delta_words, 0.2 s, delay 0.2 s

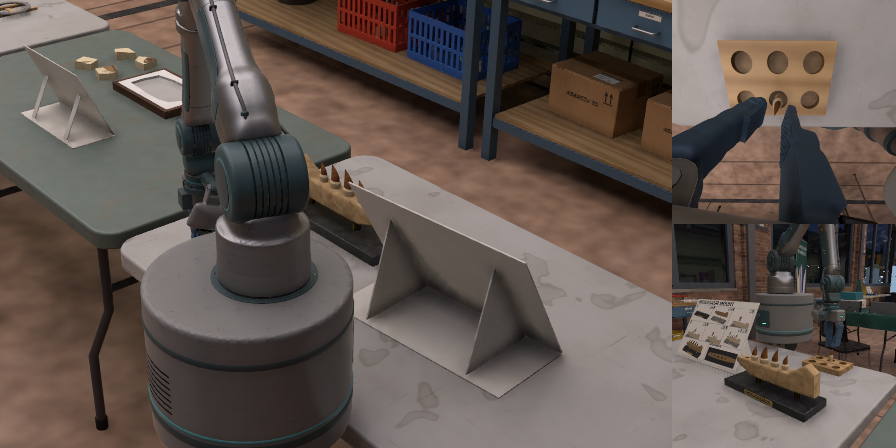R -262 1136 1953, 0 100 1, 40 1 -92, 23. Base. Camera 1229, 0 49 87, 100 0 0

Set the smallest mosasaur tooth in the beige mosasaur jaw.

R left 1 down 4 near 2 tipaway 0 close 1 B500500500
